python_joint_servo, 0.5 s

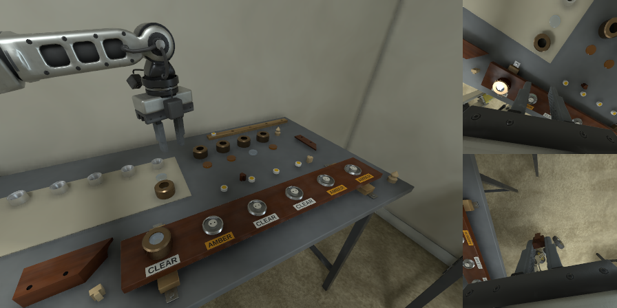R joints 122 51 -116 81 -71 93 56, 494 -331 1016, 0 0 -100, -51 -86 0, 19. L joints 127 60 -117 97 -72 94 103, 436 329 1012, 0 0 -100, 93 -36 0, 34. Torso joints 352. Base. Head 24 33. Camera 122 37 1245, 77 34 -54, 41 -91 0
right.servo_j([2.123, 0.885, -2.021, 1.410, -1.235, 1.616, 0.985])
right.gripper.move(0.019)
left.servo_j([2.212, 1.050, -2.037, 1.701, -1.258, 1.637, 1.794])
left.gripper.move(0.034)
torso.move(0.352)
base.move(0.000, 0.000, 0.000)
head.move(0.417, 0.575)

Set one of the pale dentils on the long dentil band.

right.servo_j([2.126, 0.889, -2.021, 1.414, -1.236, 1.618, 0.985])
right.gripper.move(0.000)
left.servo_j([2.213, 1.050, -2.036, 1.703, -1.258, 1.637, 1.796])
base.move(0.127, -0.017, -0.265)
